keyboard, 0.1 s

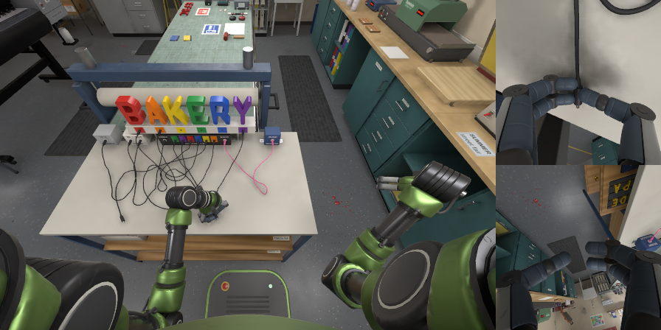R 485 585 320, -12 86 49, -98 -19 11, 18, tips 0 -18 130, 12 17 130, -12 17 130. L -136 757 275, 3 100 -5, 85 0 52, 2, tips 0 9 125, 12 -10 129, -12 -10 131. Base. Head 0 55. Camera 760, 0 82 57, 100 0 0

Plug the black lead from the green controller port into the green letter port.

L> r5 x2
